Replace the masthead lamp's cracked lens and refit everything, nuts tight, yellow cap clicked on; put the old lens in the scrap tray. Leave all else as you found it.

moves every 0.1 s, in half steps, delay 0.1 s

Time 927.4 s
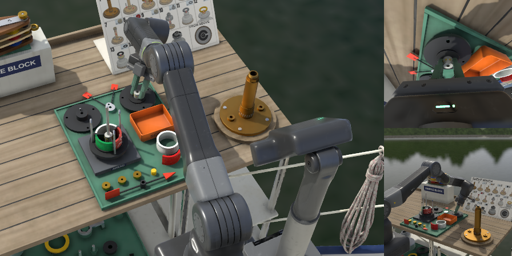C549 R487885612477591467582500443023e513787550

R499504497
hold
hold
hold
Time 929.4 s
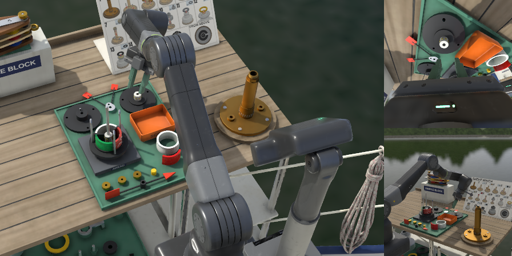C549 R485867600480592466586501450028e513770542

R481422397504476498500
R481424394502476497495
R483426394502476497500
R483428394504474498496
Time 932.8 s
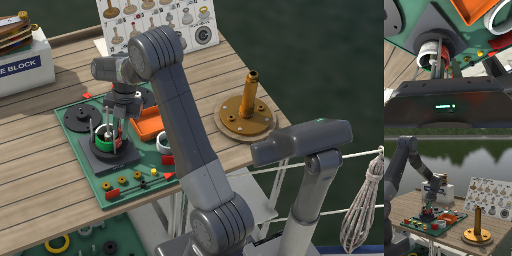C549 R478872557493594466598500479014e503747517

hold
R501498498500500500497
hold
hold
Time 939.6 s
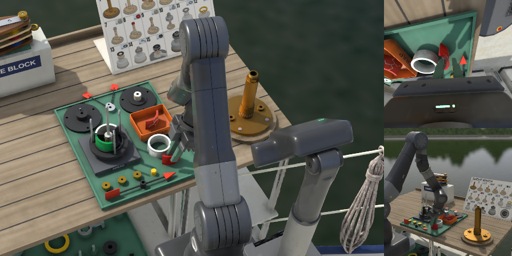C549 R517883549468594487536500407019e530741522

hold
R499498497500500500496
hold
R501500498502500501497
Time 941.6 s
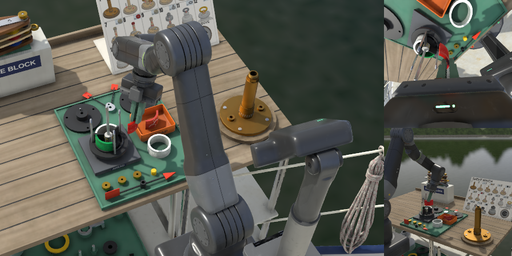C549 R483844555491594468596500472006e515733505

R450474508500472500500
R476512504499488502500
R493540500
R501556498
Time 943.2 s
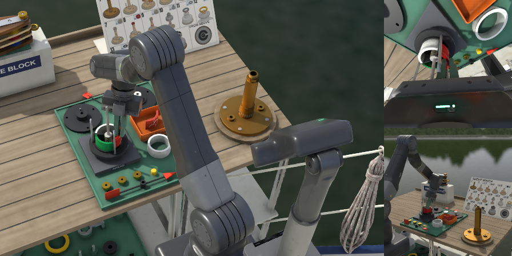C549 R477869556494594466598499480006e503746516

R493500500
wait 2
R498502499
R501504498
R501508498
R501508498
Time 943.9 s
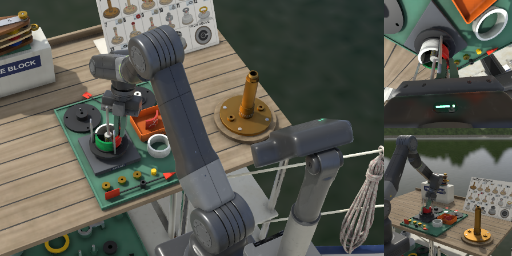C549 R477870556494594466598499480006e503746516

R501510498
R501510498
hold
hold
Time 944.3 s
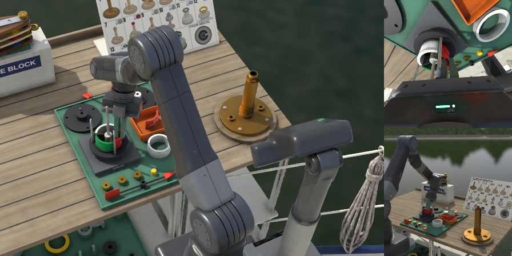C549 R477871556493594467598500480006e503747517

hold
hold
R501498498500500500513
hold
hold
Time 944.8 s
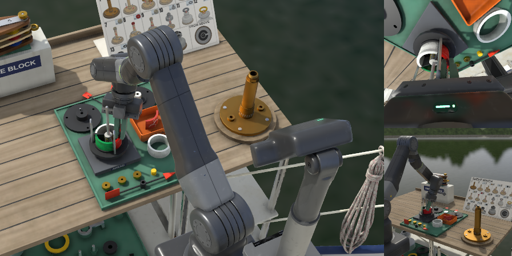C549 R477872556494594466598499480006e503747517

hold
hold
hold
R501492498
R501478498
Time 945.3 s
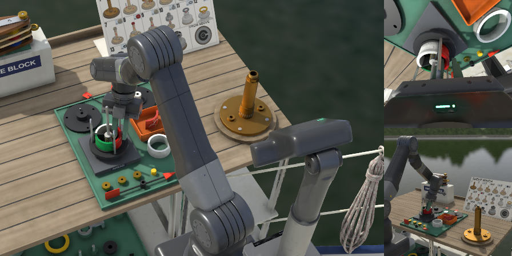C549 R477871556494594466598500480019e503747517

R501458498
R501440498
R501428498
R501424498
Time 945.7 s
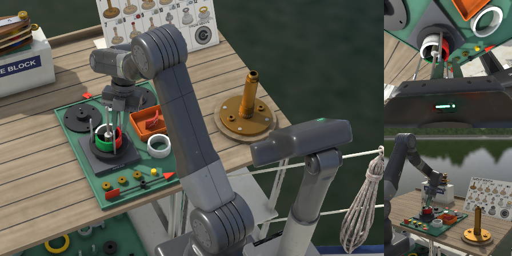C549 R477860556493594467598500480019e506741512

R501424498
R501424498
R501428498
R501436498
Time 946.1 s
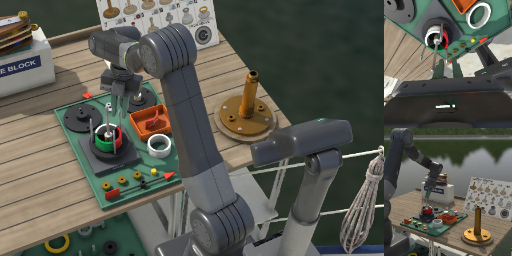C549 R477842556494594467598500480019e511735505

R503458507500500500519
R505486522500502500500
R510516547499508502500
R515538569497512501500
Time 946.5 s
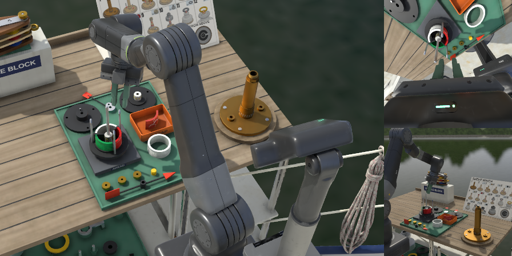C549 R479841564492594466597500476038e512736507

R518554586497516501500
R516562592496520502500
R518564593496524502500
R519566591499524502500
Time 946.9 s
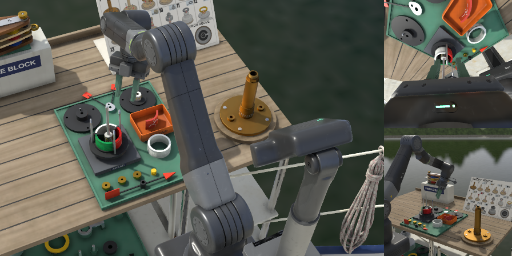C549 R482853581487593465593500464038e511750525

R519566591499524502500
R516566592498522503500
R516566589498520503500
R516562582499518502500
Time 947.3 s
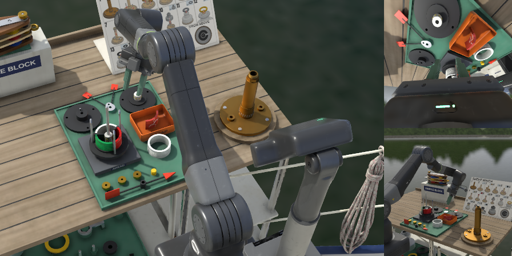C549 R486869604479591466585500448038e512768541

R514550566500514500500
R509534544500508500500
R504518524
hold
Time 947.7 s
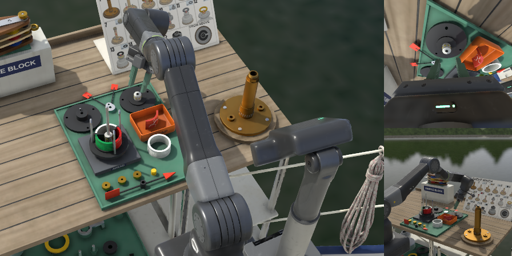C549 R487876612477591466582500443038e514782548

hold
hold
hold
R499512497500502500500
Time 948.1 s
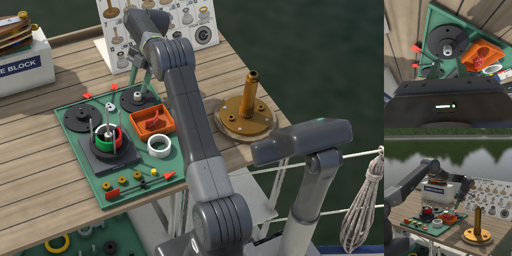C549 R487876612477591466582500443038e514782548

R499528497
R501542498
R501546498
R499536497
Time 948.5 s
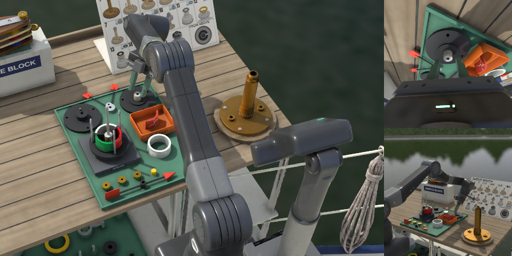C549 R487884612477591466582500443038e513786550

R499520497
R499508497
hold
hold
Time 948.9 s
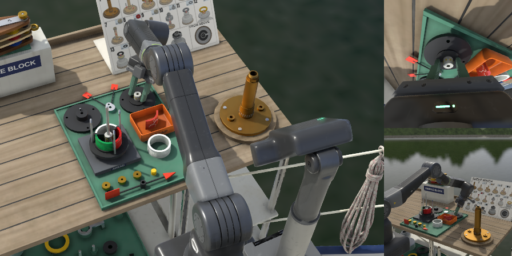C549 R487887612477591467582500443038e513788551

R501498498500500500462
hold
hold
hold
hold
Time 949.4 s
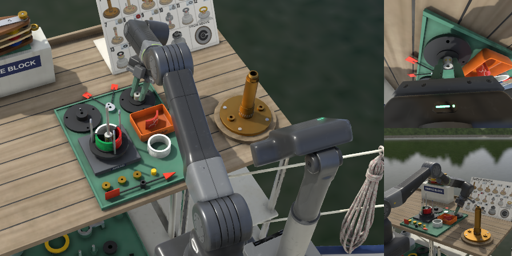C549 R487887612477591466582500443023e513788551

hold
R498484499
R498464499
R499430497502502501500
R500402493500506500500
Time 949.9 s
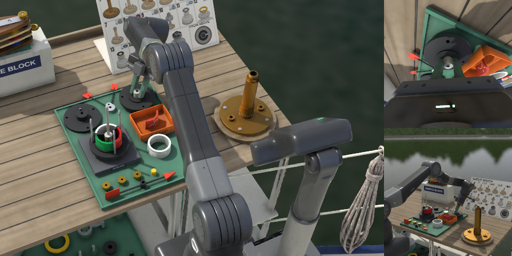C549 R487880612477591467582500442023e513783549

R497384486500508500500
R493380481500508500500
R490380472500508500500
R486382462500510500500
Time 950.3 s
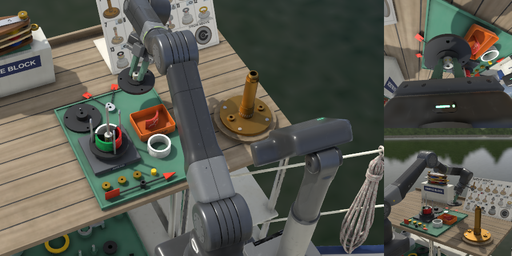C549 R485852608474592469577500437023e515767541

R480388446500512500500
R477398433499512502500
R471414419499510502500
R467430407500510500500
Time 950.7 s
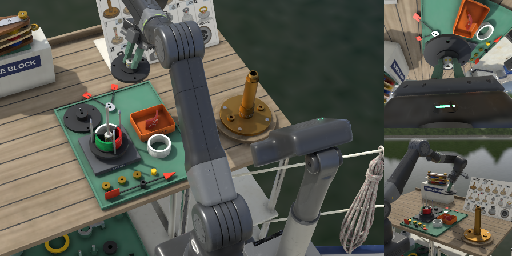C549 R481834595471591471572501431023e517748526

R463450395498510499500
R461470388498510499500
R460494386500510500500
R464512391500508500500
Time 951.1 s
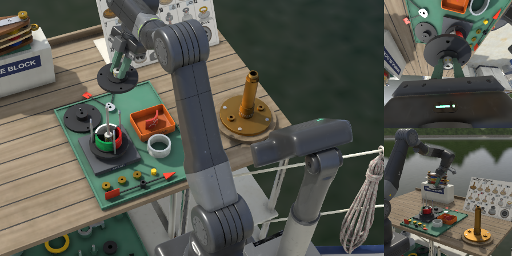C549 R471828569470592474566500425023e517734507

R471524412499506502500
R480528439499504502500
R489526469
R498518489500498500500
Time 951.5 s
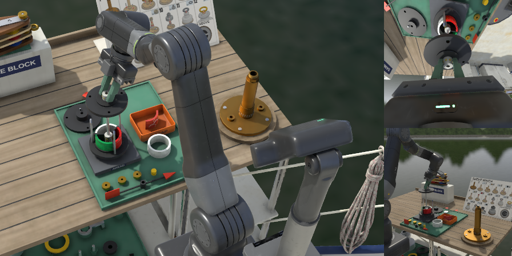C549 R467834558469591474564500423023e517730500

R502514497500486500500
R504510498500474500500
R503508499500468500500
R503506499500468500500
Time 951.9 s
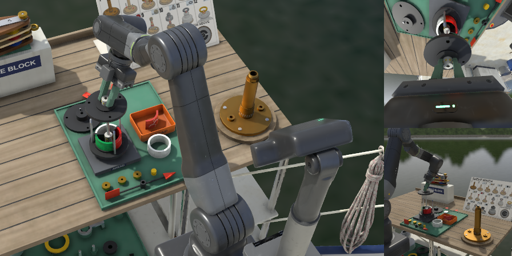C549 R468836558474591468578500437023e514733503

R499504497500480500500
R499500497
hold
hold
R499512497
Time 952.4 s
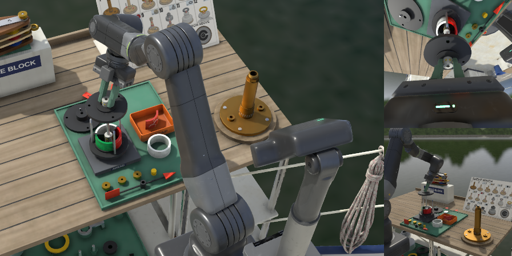C549 R468837558477592467581500442023e513734504

R499526497
R499540497
R499546497
R499540497
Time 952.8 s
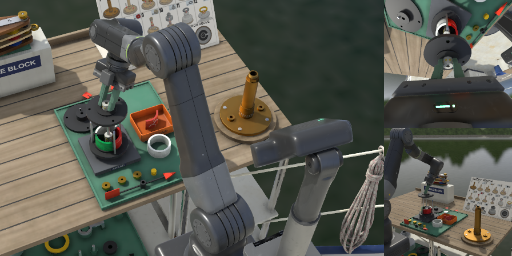C549 R468845558477591467581500442023e511736507

R499528497
R499518497
R499514497
R499508497
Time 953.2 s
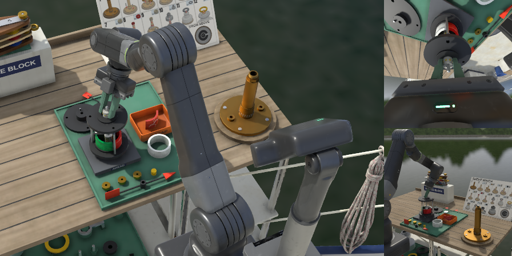C549 R468850558476591467581500442023e510738509

hold
hold
R499510497
R499524497
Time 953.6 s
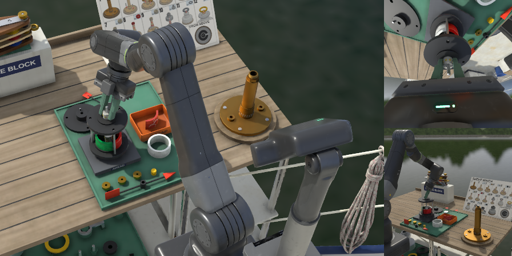C549 R468851558476591467581500442023e509739510

R499538497
R499546497
R499548497
R499542497
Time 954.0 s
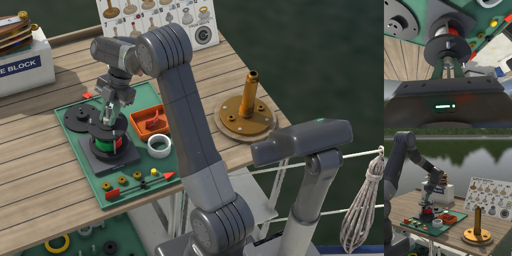C549 R468860558476591467581500442023e507743514

R499530497
R499518497
R499508497
hold
